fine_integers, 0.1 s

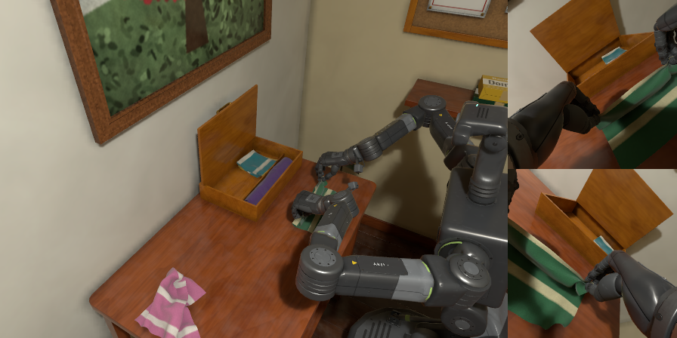R 527 -207 63, 25 4 -97, 95 17 25, 0, tips 15 38 124, 21 50 126, 4 48 125, -12 47 122, -28 49 110. L 517 9 75, 25 -19 -95, -94 17 -28, 0, tips 15 -35 124, 21 -47 124, 4 -45 125, -13 -47 121, -28 -49 109. Camera 237 894 982, 37 -69 -62, -88 -47 0
52699,-20714,6292,19056,22632,2839,0,1494,3828,12381,2139,5040,12555,420,4837,12477,-1217,4724,12171,-2759,4883,10957,51697,864,7489,-19243,23440,-4806,0,1461,-3484,12441,2059,-4703,12447,424,-4492,12452,-1250,-4691,12119,-2750,-4890,10918

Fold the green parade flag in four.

54455,-20695,7227,19290,22949,2038,0,1748,5721,11617,1974,3777,12007,484,4278,12235,-1216,4792,12169,-2751,4880,10957,53937,888,8669,-19666,23822,-4211,0,1660,-5208,11831,1975,-3868,12097,478,-4170,12319,-1246,-4716,12157,-2712,-4932,10904
